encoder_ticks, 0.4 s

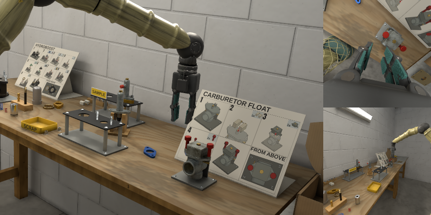R joints 142 -14 -14 77 21 -69 131, 862 -180 235, 0 0 -100, 61 -79 0, 35. Torso joints 563. Base. Camera 111 -1135 595, 55 79 -27, 83 -55 9
3666,1887,1884,2927,2291,1267,3538,35,563,0,0,2048

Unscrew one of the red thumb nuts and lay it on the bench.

3589,1862,1838,2849,2345,1255,3856,35,563,0,0,2048
